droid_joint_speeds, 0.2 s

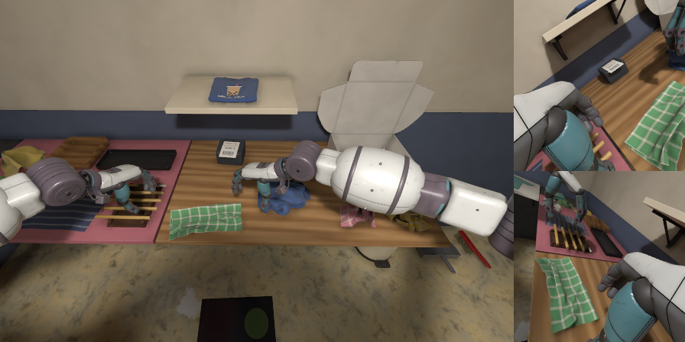R joints 78 40 -80 103 67 -41 9, 668 22 916, -1 19 -98, 58 80 15, 88, tips 21 4 153, 30 113 155, 6 112 155. L joints 48 73 -48 113 55 -40 28, 648 366 937, 11 -9 -99, -95 28 -13, 60, tips 21 -18 153, 30 -98 155, 6 -99 154. Torso joints 525. Base. Head 0 43. Camera 164 -1 1505, 73 0 -68, 0 -100 0

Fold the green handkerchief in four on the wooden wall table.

[0.09, -0.28, -0.11, -0.29, 0.51, -0.04, -0.84, 0.28, -0.002, 0.009, 0.000, 0.000, -0.006, -0.005, 0.000, -0.006, 0.000, 0.00, 0.00, 0.00, 0.01, -0.01, -0.01, 0.01, 0.49, 0.000, 0.000, 0.000, 0.000, 0.000, 0.000, 0.000, 0.000, 0.000, 0.000, 0.000, 0.000, 0.00, 0.00, 0.00]
